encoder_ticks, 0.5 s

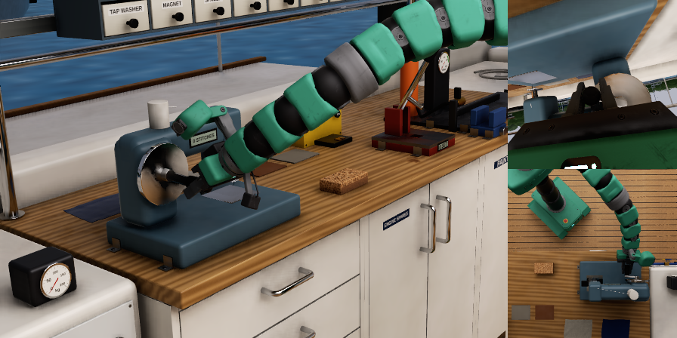R joints -40 22 24 12 90 -14 -80, 829 -64 1020, 58 -57 -59, 71 71 1, 26. Torso joints 442. Camera 783 1324 1471, -4 -96 -29, -100 6 -5
1589,2302,2326,2187,3069,1894,1135,26,442

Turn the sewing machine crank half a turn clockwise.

1683,2338,2221,2162,3261,1885,1074,21,442
